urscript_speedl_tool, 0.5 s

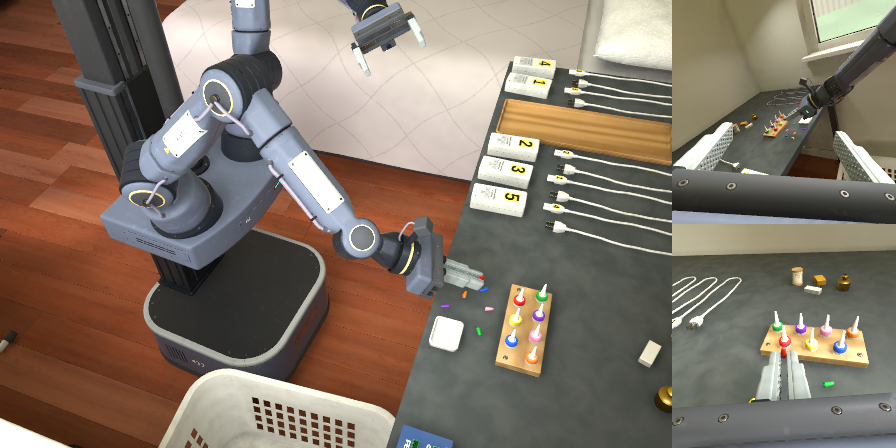R 196 789 614, 91 41 -10, -11 0 -99, 6. L 81 592 1033, 21 11 -97, -91 38 -15, 110. Camera 864, -4 72 69, 100 6 0

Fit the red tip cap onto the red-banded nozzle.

speedl(in_tool([0.040, 0.001, 0.092, -0.02, -0.01, -0.05]), a=5) # right
rq_move(240) # right
speedl(in_tool([0.000, 0.000, 0.000, 0.00, 0.00, 0.00]), a=5) # left
rq_move(0) # left
